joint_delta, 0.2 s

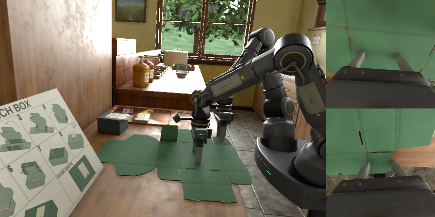R joints -28 23 -6 121 -18 44 36, 350 -92 22, 0 7 -100, 0 -100 -7, 64. L joints -11 38 9 95 -30 57 37, 478 99 15, 1 0 -100, 0 -100 0, 92. Torso joints 395. Base. Camera 604 945 419, 1 -97 -26, -100 -3 5

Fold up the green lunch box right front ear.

R491480511485515534500499 L502508497505497488503500 B500500500
